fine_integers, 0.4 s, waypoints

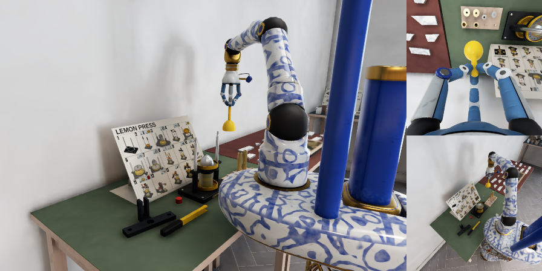R 368 -441 331, 1 -1 -100, 67 74 0, 8, tips 0 -11 146, 10 6 146, -11 6 146. Base. Camera -20 778 493, 38 -89 -24, -92 -40 2
36801,-44082,33099,11313,29182,-134,770,0,-1095,14588,1028,625,14635,-1086,633,14586,0,0,0

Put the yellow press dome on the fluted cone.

36989,-28301,38007,11597,29149,-80,0,0,384,13720,-974,-657,13241,896,-305,13376,11,10,-1
